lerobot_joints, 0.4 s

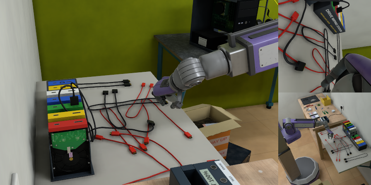R joints 24 74 32 -50 -70 46, 461 -341 89, -49 -23 -84, 43 -90 -1, 7, tips 15 29 122, 15 66 123, 6 36 87, -8 32 78, -18 33 70. Torso joints 705. Base. Camera 1109 410 604, -52 -74 -43, -82 57 2
{"j1.pos": 24.0, "j2.pos": 74.3, "j3.pos": 31.8, "j4.pos": -49.9, "j5.pos": -69.6, "j6.pos": 45.6, "grip.pos": 8, "thumb_x.pos": 14.9, "thumb_y.pos": 29.1, "thumb_z.pos": 121.7, "index_x.pos": 15.2, "index_y.pos": 66.1, "index_z.pos": 122.7, "middle_x.pos": 6.3, "middle_y.pos": 36.5, "middle_z.pos": 87.1, "ring_x.pos": -8.5, "ring_y.pos": 31.8, "ring_z.pos": 78.2, "little_x.pos": -18.4, "little_y.pos": 32.8, "little_z.pos": 70.1, "t1.pos": 704.7, "forward.pos": 0.0, "left.pos": 0.0, "turn_left.pos": 0.0}

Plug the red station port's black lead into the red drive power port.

{"j1.pos": 23.8, "j2.pos": 70.6, "j3.pos": 13.8, "j4.pos": -58.3, "j5.pos": -50.0, "j6.pos": 28.1, "grip.pos": 8, "thumb_x.pos": 15.0, "thumb_y.pos": 28.9, "thumb_z.pos": 121.7, "index_x.pos": 15.2, "index_y.pos": 66.2, "index_z.pos": 122.8, "middle_x.pos": 6.3, "middle_y.pos": 36.6, "middle_z.pos": 87.3, "ring_x.pos": -8.5, "ring_y.pos": 31.8, "ring_z.pos": 78.1, "little_x.pos": -17.5, "little_y.pos": 32.0, "little_z.pos": 69.5, "t1.pos": 704.7, "forward.pos": 0.0, "left.pos": 0.0, "turn_left.pos": 0.0}
